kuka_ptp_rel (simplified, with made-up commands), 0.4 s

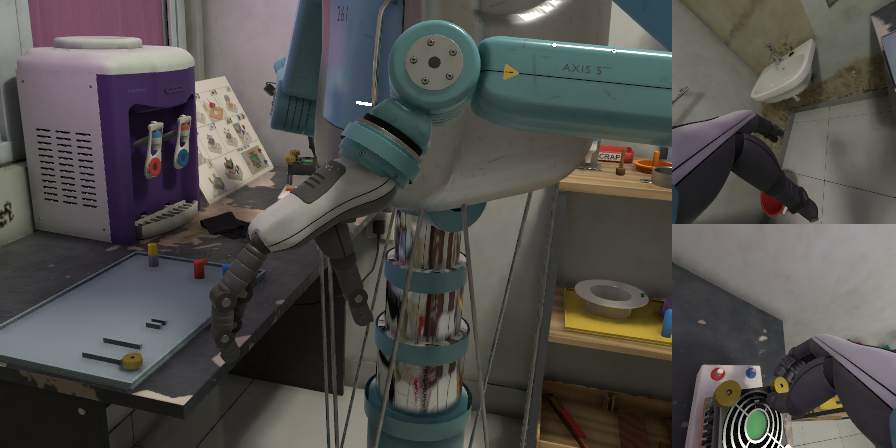R joints 12 13 109 95 -40 -81 50, -117 -640 842, 0 0 -100, -96 -29 0, 24, tips 15 27 124, 24 65 125, 7 66 124. L joints -21 56 3 134 29 -64 38, 350 340 921, 0 0 -100, -100 0 0, 96, tips 15 12 123, 21 -106 124, 4 -106 125. Torso joints 380. Base. Camera 533 788 1163, -41 -86 -31, -90 43 2

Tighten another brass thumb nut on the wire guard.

R: PTP_REL {A1 -16.96, A2 -10.79, A3 -1.75, A4 6.12, A5 41.23, A6 9.67, A7 -37.39}
R: GRIP(23.4)
L: PTP_REL {A1 -0.06, A2 0.03, A3 0.08, A4 0.08, A5 0.03, A6 -0.03, A7 0.03}
